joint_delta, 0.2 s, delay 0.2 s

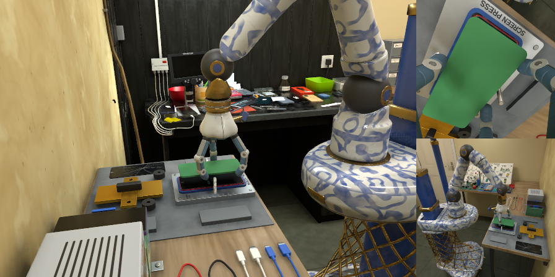R joints -10 21 -26 120 14 42 -104, 435 -84 61, 0 1 -100, 20 98 1, 88, tips 0 -59 147, 42 27 147, -40 24 146. Torso joints 489. Base. Camera 748 570 418, -37 -86 -36, -91 41 -3

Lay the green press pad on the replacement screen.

R510520511507513474489485t500508500i495494499m503498499 B500500500
